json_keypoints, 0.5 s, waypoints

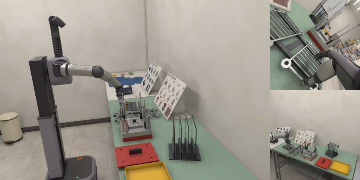R 513 -177 827, 0 -9 -100, 1 -100 9, 73, tips 13 -4 104, 20 82 105, 5 82 105, -8 34 55. Base. Camera 362 -1840 1503, 14 95 -29, 98 -17 -6
{"arm": {"points": [512.8, -167.2, 946.1, 512.0, -131.0, 822.5, 513.3, -223.9, 830.5], "thumb": [12.7, -3.7, 104.5], "index": [19.6, 81.8, 105.2], "middle": [5.4, 82.4, 105.2], "ring": [-8.1, 34.0, 55.3]}, "base": [0.0, 0.0, 0.000]}

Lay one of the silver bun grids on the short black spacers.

{"arm": {"points": [511.0, -166.3, 916.9, 510.7, -130.3, 793.3, 512.7, -223.1, 801.4], "thumb": [12.7, -3.6, 104.5], "index": [19.6, 82.7, 104.7], "middle": [5.5, 82.6, 105.2]}, "base": [0.0, -0.2, 0.000]}
